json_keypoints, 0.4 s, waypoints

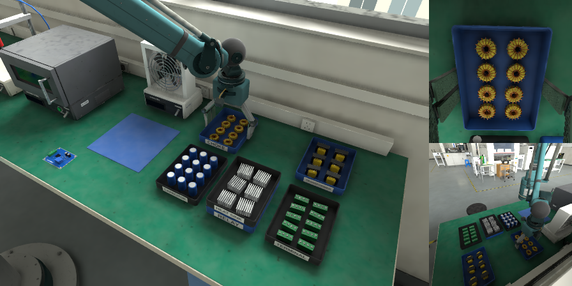R 1039 51 16, 1 0 -100, 71 -71 0, 151. Camera 761 -763 721, 19 72 -67, 97 -26 0
{"arm": {"points": [1038.7, 50.6, 136.2, 979.1, 110.8, 15.8, 1099.8, -9.7, 16.6]}}

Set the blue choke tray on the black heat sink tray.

{"arm": {"points": [1038.8, 50.6, 143.4, 984.6, 105.3, 23.1, 1094.3, -4.2, 23.7]}}
